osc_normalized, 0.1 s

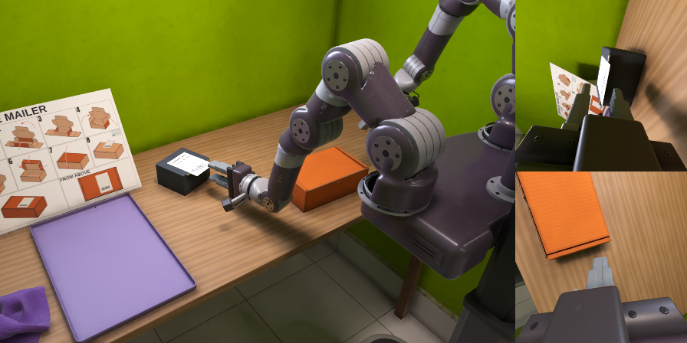R 454 -155 170, 36 38 -85, 93 -16 33, 0. L 583 287 87, 96 28 -9, -9 -2 -100, 32. Base. Camera -339 771 790, 68 -47 -56, -55 -83 2

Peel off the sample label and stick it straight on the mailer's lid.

[-0.002, 0.001, 0.002, 0.000, 0.000, 0.000, 1.00, 0.055, 0.024, -0.012, 0.000, -0.009, 0.000, 0.32, 0.000, 0.000, 0.000]
